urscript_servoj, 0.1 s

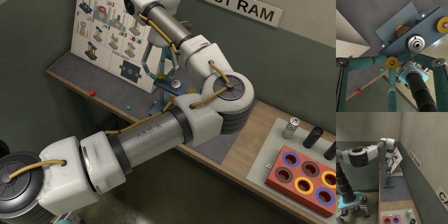R joints 95 52 -92 104 97 -93 -135, 561 -265 178, -8 2 -100, -99 -13 8, 23, tips 0 -18 199, 16 9 199, -15 9 199. Torso joints 426. Base. Camera -74 -487 938, 54 17 -82, 29 -96 0
servoj([1.6505, 0.9051, -1.6030, 1.8151, 1.6894, -1.6216, -2.3551])
rq_move(222)
set_thumb([0.000, -0.018, 0.199])
set_index([0.016, 0.009, 0.199])
set_middle([-0.015, 0.009, 0.199])
set_torso([0.426])
set_base([0.000, 0.000, 0.0000])

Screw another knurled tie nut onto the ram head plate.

servoj([1.6526, 0.9399, -1.6054, 1.8373, 1.6983, -1.5719, -1.7587])
rq_move(243)
set_thumb([0.000, -0.014, 0.198])
set_index([0.008, 0.007, 0.197])
set_middle([-0.011, 0.005, 0.197])
